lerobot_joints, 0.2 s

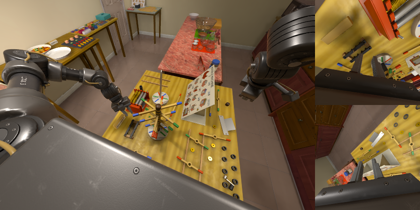R joints 129 16 -124 117 -74 0 117, 547 -222 419, 41 -29 -86, -81 32 -49, 26. L joints 86 65 -120 113 -45 -1 -6, 400 357 135, 1 -33 -94, 66 -70 25, 28. Torso joints 934. Base. Head 22 54. Camera 118 28 760, 55 22 -81, 37 -93 0
{"right_j1.pos": 128.5, "right_j2.pos": 15.7, "right_j3.pos": -123.7, "right_j4.pos": 116.9, "right_j5.pos": -74.3, "right_j6.pos": 0.3, "right_j7.pos": 116.6, "right_grip.pos": 23, "left_j1.pos": 85.7, "left_j2.pos": 64.5, "left_j3.pos": -120.1, "left_j4.pos": 112.6, "left_j5.pos": -44.9, "left_j6.pos": -0.8, "left_j7.pos": -5.6, "left_grip.pos": 25, "t1.pos": 933.8, "forward.pos": 0.0, "left.pos": 0.0, "turn_left.pos": 0.0, "pan.pos": 22.0, "tilt.pos": 54.0}

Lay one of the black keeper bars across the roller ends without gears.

{"right_j1.pos": 128.5, "right_j2.pos": 15.7, "right_j3.pos": -123.7, "right_j4.pos": 116.9, "right_j5.pos": -74.2, "right_j6.pos": 0.2, "right_j7.pos": 116.6, "right_grip.pos": 23, "left_j1.pos": 87.8, "left_j2.pos": 61.4, "left_j3.pos": -124.4, "left_j4.pos": 120.1, "left_j5.pos": -48.4, "left_j6.pos": -11.7, "left_j7.pos": -12.6, "left_grip.pos": 25, "t1.pos": 934.3, "forward.pos": 0.1, "left.pos": 0.0, "turn_left.pos": 0.0, "pan.pos": 21.9, "tilt.pos": 54.0}
